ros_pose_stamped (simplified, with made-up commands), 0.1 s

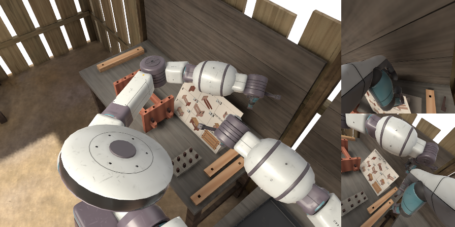R 496 13 440, 0 0 -100, 91 42 0, 15, tips 21 33 153, 23 83 154, 9 54 93. L 796 120 347, 0 0 -100, -81 -59 0, 11, tips 24 -36 133, 26 -81 136, 8 -54 93. Base. Camera -18 -288 1323, 37 48 -79, 79 -62 0
right_pose: {position: {x: 0.4958, y: 0.0130, z: 0.4398}, orientation: {x: 0.536, y: 0.844, z: 0.001, w: 0.001}}
right_gripper: {position: 0.0155}
right_thumb: {thumb_x: 0.0211, thumb_y: 0.0329, thumb_z: 0.1529}
right_index: {index_x: 0.0227, index_y: 0.0834, index_z: 0.1545}
right_middle: {middle_x: 0.0089, middle_y: 0.0541, middle_z: 0.0926}
left_pose: {position: {x: 0.7958, y: 0.1199, z: 0.3475}, orientation: {x: 0.891, y: -0.454, z: 0.000, w: 0.001}}
left_gripper: {position: 0.0114}
left_thumb: {thumb_x: 0.0241, thumb_y: -0.0358, thumb_z: 0.1331}
left_index: {index_x: 0.0260, index_y: -0.0808, index_z: 0.1356}
left_middle: {middle_x: 0.0085, middle_y: -0.0544, middle_z: 0.0928}
base: {forward: 0.0000, left: 0.0000, turn_left: 0.000}

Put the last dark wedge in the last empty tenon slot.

right_pose: {position: {x: 0.4957, y: 0.0136, z: 0.4392}, orientation: {x: 0.537, y: 0.844, z: 0.002, w: 0.001}}
right_thumb: {thumb_x: 0.0207, thumb_y: 0.0327, thumb_z: 0.1528}
right_index: {index_x: 0.0224, index_y: 0.0830, index_z: 0.1553}
right_middle: {middle_x: 0.0088, middle_y: 0.0542, middle_z: 0.0923}
left_pose: {position: {x: 0.8018, y: 0.0977, z: 0.2970}, orientation: {x: 0.912, y: -0.411, z: 0.000, w: 0.001}}
left_gripper: {position: 0.0119}
left_thumb: {thumb_x: 0.0240, thumb_y: -0.0351, thumb_z: 0.1328}
left_index: {index_x: 0.0258, index_y: -0.0802, index_z: 0.1353}
base: {forward: 0.0000, left: 0.0001, turn_left: 0.000}
